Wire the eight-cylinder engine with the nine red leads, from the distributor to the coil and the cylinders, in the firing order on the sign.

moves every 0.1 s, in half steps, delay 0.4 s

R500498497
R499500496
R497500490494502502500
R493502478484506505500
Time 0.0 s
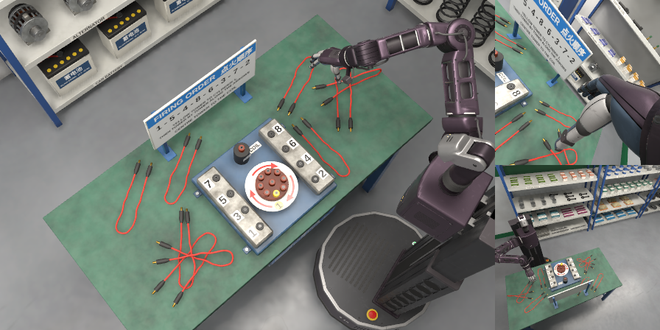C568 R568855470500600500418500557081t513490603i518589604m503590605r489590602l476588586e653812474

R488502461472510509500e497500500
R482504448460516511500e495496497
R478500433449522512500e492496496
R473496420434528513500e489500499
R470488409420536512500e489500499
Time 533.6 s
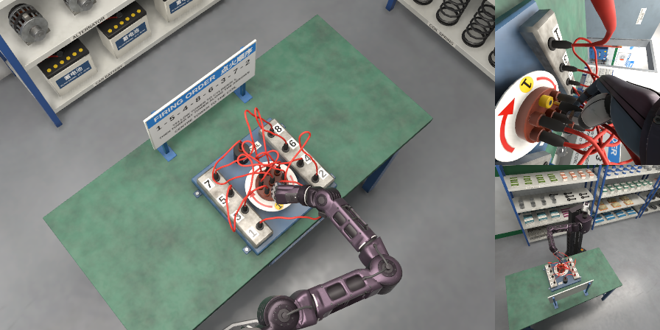C568 R532899391473567569407500463002t515531604i513552605m506538552r491536547l482535543e598858315

hold
R498506498t500526487
R500514498
R500518498
R498516500
R498510500
hold
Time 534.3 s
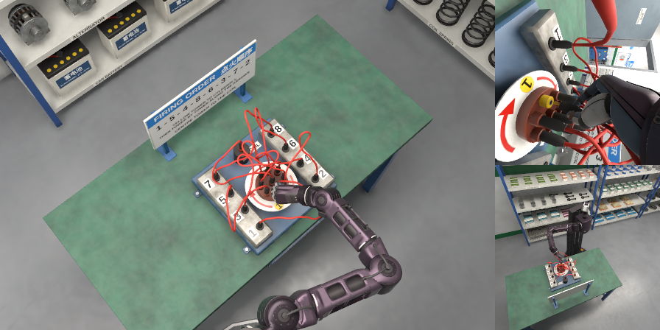C568 R533901391473567569407500463002t514531604i513552605m506538552r491536547l482535543e598859315

R498504498
hold
hold
R498504498494500496500t501524488i505473486
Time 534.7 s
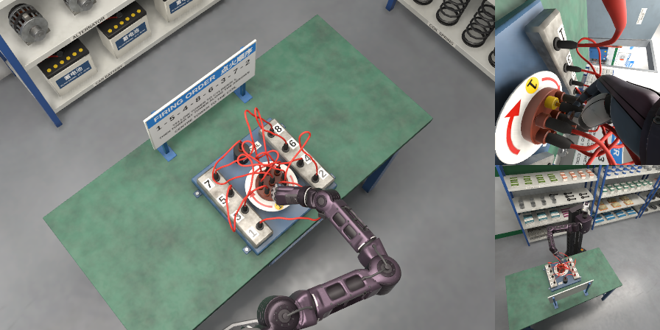C568 R533902391473567569407500463001t513531604i513552605m506538552r491536547l482535543e598860315

R498508496490500496500t501523489i505474487
R500514498492500496500
R502520500t501522490i504475488
R504522500498500498500t504523490i504476489
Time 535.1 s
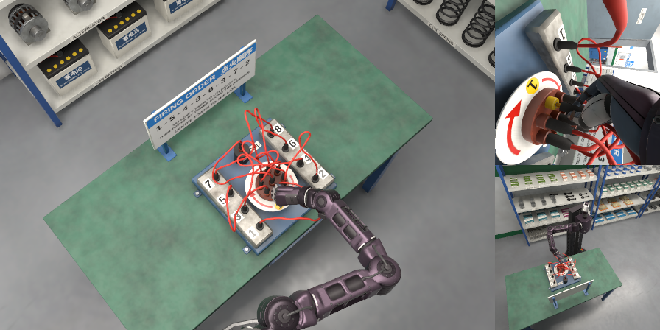C568 R533903391473567569407500464001t512531604i513552605m506538552r491536547l482535543e598860315

R506524500
R506522502t505522490
hold
Ri504475490
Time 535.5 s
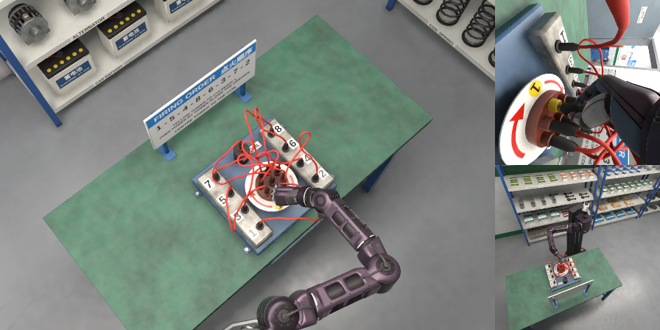C568 R533904390474570567407500464001t510532603i514553605m506538552r491536547l482535543e597859316

hold
hold
R498500500
R494490500
R492490500
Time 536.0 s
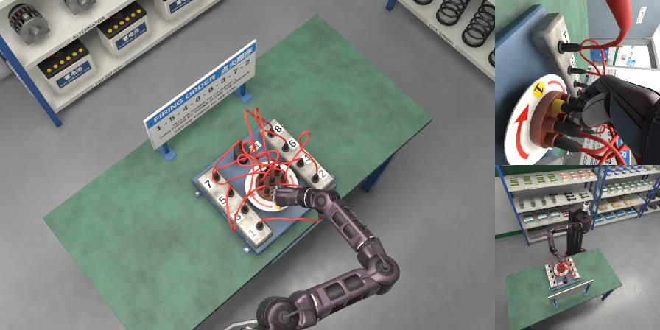C568 R533906390474570566407499464001t510532603i512554606m506538552r491536547l482535543e597860316

R494492498
hold
hold
Rt502522491
Rt501515494i503482493m500500502r500500501l500500501
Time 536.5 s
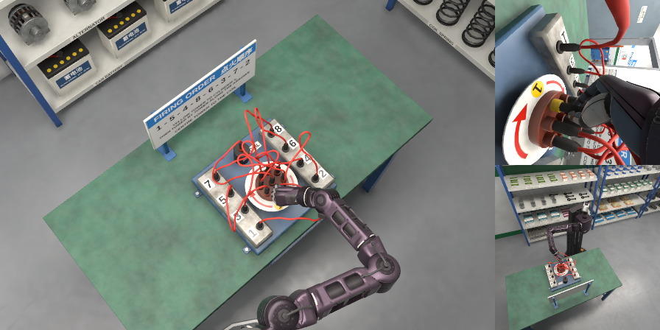C568 R533905390474571566407500464002t513531604i513553606m506538552r491536547l482535543e597859316

Rt499503499i501493498m500499506r501497503l501497503
Rt499494500i500502500m499499508r501498507l501498506
Rt499493500i500503500m499499507l500499503
Rt499494500r500500504l500500503
Rm500500502l500500502
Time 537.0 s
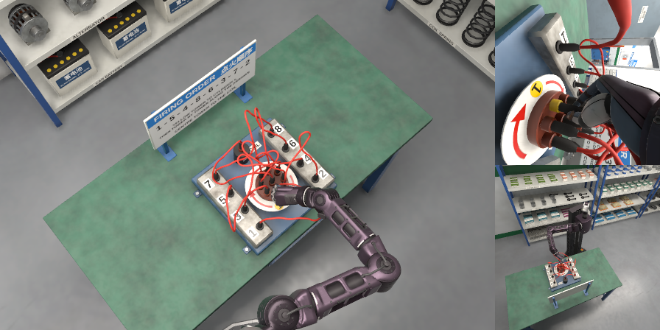C568 R533904390474571566407500464002t514530604i513553605m506538553r491536548l482535543e597858316

Rt500499500m500500502r500500502l500500503
R498498498l500500502
R502484488
R506466474
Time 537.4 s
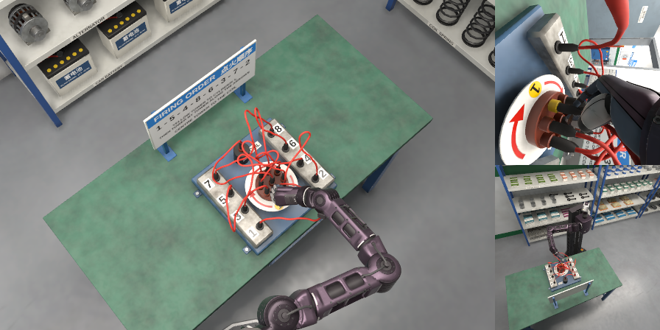C568 R533904390474571566407500464010t513523604i513555606m505536561r492534554l482533548e597858316

R510448464498500498500
R508436462496500498500
R504424466490500496500
R496412468486500494500
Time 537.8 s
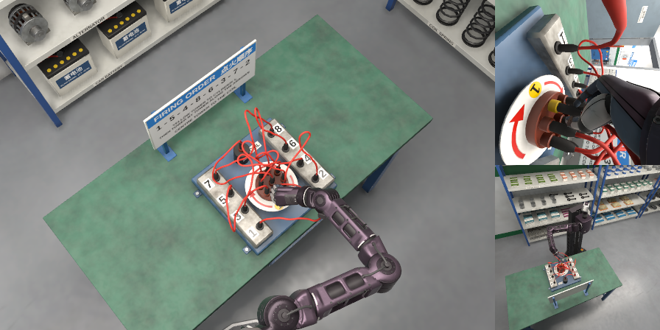C568 R533902389474571566407500464011t513523604i513556606m505536562r492534556l482533550e599857314

R494404470484500494500
R492400470482498494500t500497500i500503500
R492400472484498494500
R490398474486500494500
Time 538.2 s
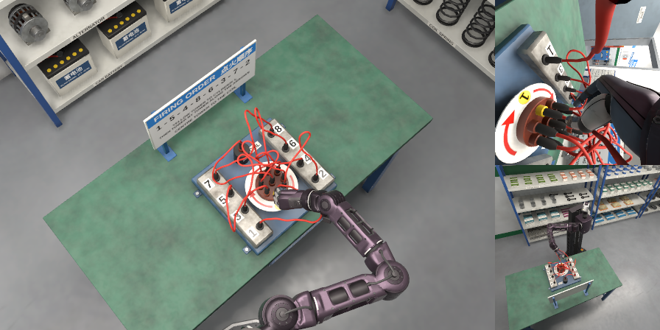C568 R535890382476574563407501464011t513523604i513556606m505536562r492534556l482533550e601849309

R492396474488500496500t500498500
R494392474490500498500e492454506
R494392476492500498500
R492394478492500498500
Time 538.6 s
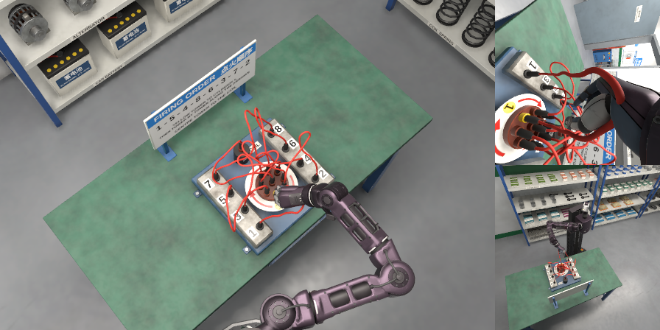C568 R534871376479581555407501463014t513521604i513558606m505536563r492534556l482533550e601839309

R492406480494500498500
R494426484494500498500
R496456490
hold
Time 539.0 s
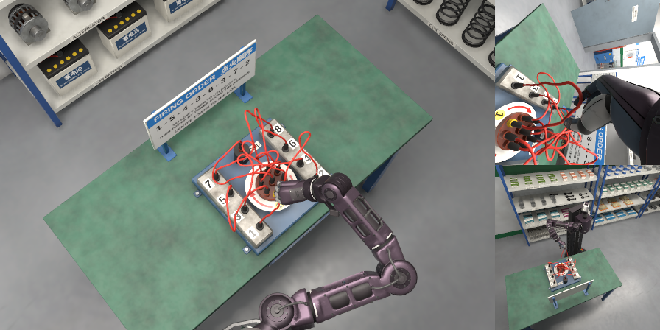C568 R533851371481585549407501464015t513520604i513559606m505536563r492534556l482533550e599830310

hold
hold
hold
R496500500
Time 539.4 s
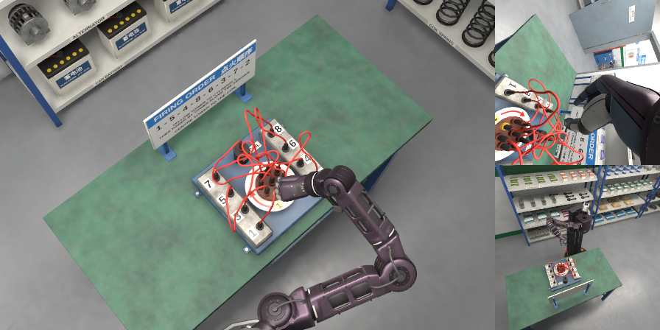C568 R533838368482587546407500463015t513520604i513559606m505536563r492534556l482533550e598826312

hold
R494500500
hold
R496500500
